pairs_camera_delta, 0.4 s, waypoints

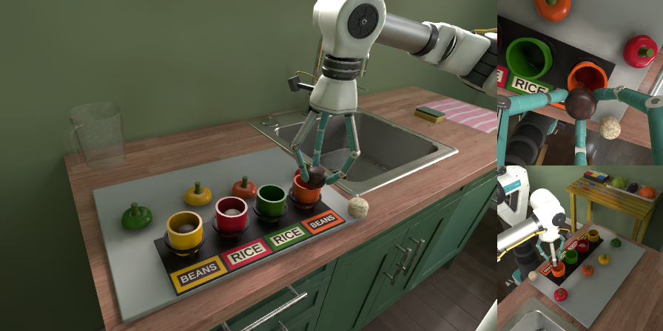R 140 18 612, -6 84 53, 92 -16 36, 38, tips 0 -25 199, 22 13 199, -22 13 200. Camera 444, 6 -85 -53

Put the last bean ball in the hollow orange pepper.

position x=+4 y=+22 z=+2 rotation rx=-0.1 ry=+0.1 rz=-0.1 grip=-15 thumb thumb_x=+0 thumb_y=+5 thumb_z=-1 index index_x=-8 index_y=-3 index_z=-2 middle middle_x=+8 middle_y=-3 middle_z=-2
